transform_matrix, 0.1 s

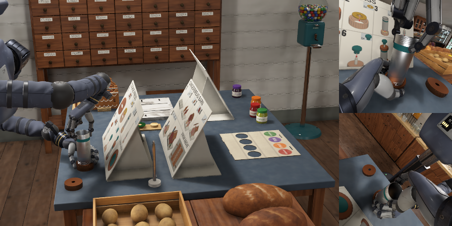R 366 111 960, 3 -4 -100, -79 -62 0, 45, tips 15 17 124, 23 78 125, 6 76 125, -10 43 56, -22 41 51. L 366 105 843, 41 -71 -58, -91 -33 -24, 58, tips 16 -11 125, 21 -80 125, 4 -88 125, -13 -84 122, -25 -83 109. Camera 958 -1598 1731, -13 92 -36, 99 14 -1
right matrix: 0.617 -0.786 0.033 0.366 -0.785 -0.618 -0.036 0.111 0.049 -0.004 -0.999 0.960; gripper: 0.045; thumb: 0.015 0.017 0.124; index: 0.023 0.078 0.125; middle: 0.006 0.076 0.125; ring: -0.010 0.043 0.056; little: -0.022 0.041 0.051
left matrix: 0.022 -0.913 0.406 0.366 -0.625 -0.330 -0.707 0.105 0.780 -0.239 -0.578 0.843; gripper: 0.058; thumb: 0.016 -0.011 0.125; index: 0.021 -0.080 0.125; middle: 0.004 -0.088 0.125; ring: -0.013 -0.084 0.122; little: -0.025 -0.083 0.109

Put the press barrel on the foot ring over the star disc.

right matrix: 0.616 -0.787 0.035 0.367 -0.786 -0.617 -0.035 0.111 0.050 -0.006 -0.999 0.957; gripper: 0.031; thumb: 0.019 0.054 0.112; index: 0.021 0.057 0.120; middle: 0.006 0.059 0.119; little: -0.021 0.041 0.052
left matrix: 0.024 -0.913 0.407 0.366 -0.621 -0.333 -0.710 0.105 0.783 -0.236 -0.575 0.842; gripper: 0.028; thumb: 0.016 -0.040 0.119; index: 0.021 -0.094 0.125; middle: 0.005 -0.073 0.123; ring: -0.012 -0.080 0.122; little: -0.028 -0.081 0.109
